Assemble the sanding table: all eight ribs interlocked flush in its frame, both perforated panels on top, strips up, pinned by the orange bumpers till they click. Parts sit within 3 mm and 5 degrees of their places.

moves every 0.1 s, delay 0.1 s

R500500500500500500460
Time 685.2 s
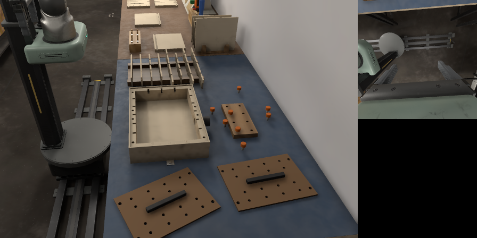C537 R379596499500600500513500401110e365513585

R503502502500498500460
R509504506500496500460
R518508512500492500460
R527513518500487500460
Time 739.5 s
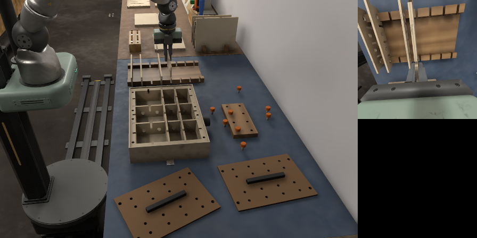C537 R490649545500600500599500511005e431531510

R493501450
R493500450
R493501450
R493501450
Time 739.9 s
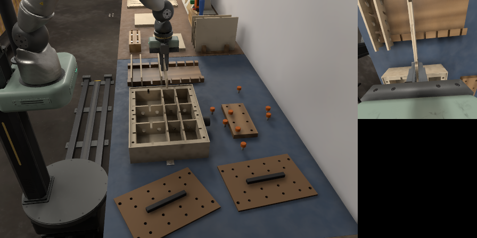C537 R487649523500600500599500511005e425528500

R492500450
R492500451
R493501451
R493501451
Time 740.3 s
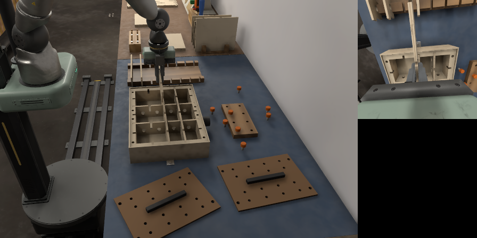C537 R483649501500600500599500511005e420526491

R493501450
R493501450
R493502451
R493503454
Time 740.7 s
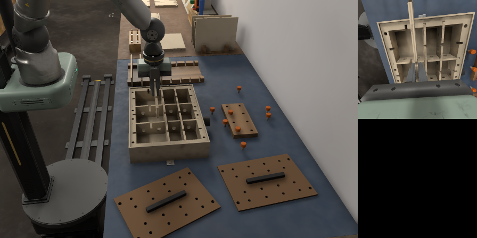C537 R480650479500600500599500511005e416527482

R494507463
R496511474
R498510485500500500500
R500508494
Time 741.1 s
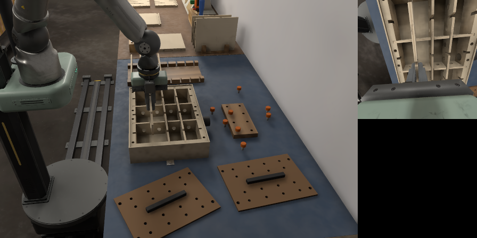C537 R477653462500600500599500511005e415529474

R500504498
hold
hold
hold
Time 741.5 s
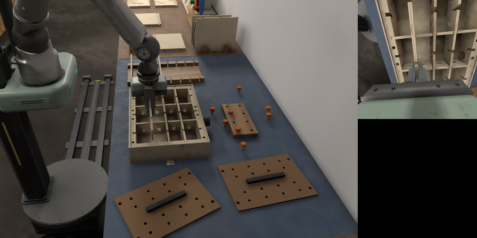C537 R477655460500600500599500511005e416530473

R500506501
R500513501
R500517501
R500517501
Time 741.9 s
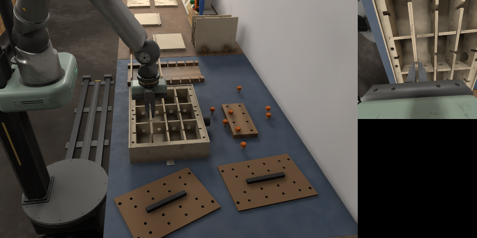C537 R477659460500600500599500511005e418532472

R500514500
R501510499
R501509500
R501506501
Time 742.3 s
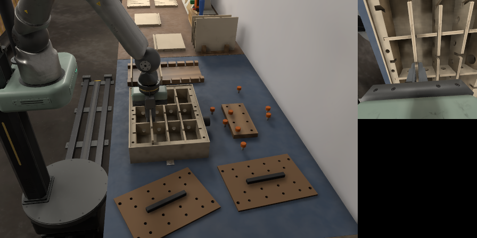C537 R477665460500600500599500511005e421535470

R501504500
R500503500
hold
R498502500
R497502500
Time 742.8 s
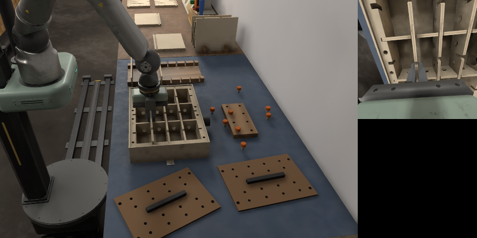C537 R477666460501600499599500511005e423536471

hold
R498502500
hold
R499503500
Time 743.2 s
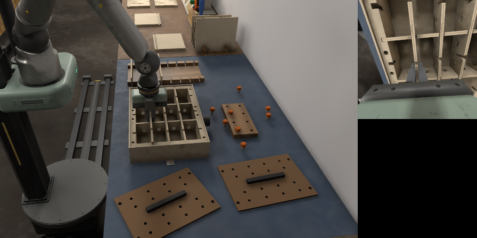C537 R477666460501600500599499511005e422536470

R500504500
R500503500
hold
hold
